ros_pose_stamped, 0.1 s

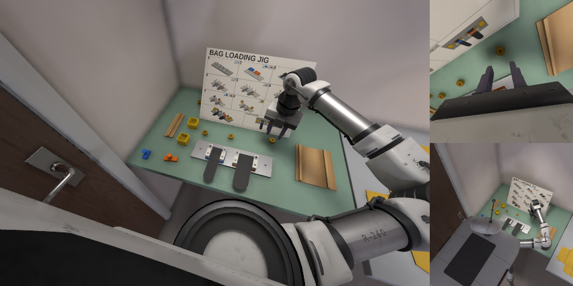R 686 -96 896, -2 0 -100, -29 -96 0, 36. Base. Camera 241 20 1373, 57 16 -81, 27 -96 0
pose: {position: {x: 0.6857, y: -0.0960, z: 0.8962}, orientation: {x: -0.989, y: 0.149, z: 0.008, w: 0.000}}
gripper: {position: 0.0357}
base: {forward: 0.0000, left: 0.0000, turn_left: 0.000}

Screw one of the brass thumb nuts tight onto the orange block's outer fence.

pose: {position: {x: 0.7014, y: -0.1033, z: 0.8928}, orientation: {x: -0.985, y: 0.170, z: 0.003, w: 0.001}}
base: {forward: -0.0001, left: -0.0003, turn_left: 0.000}
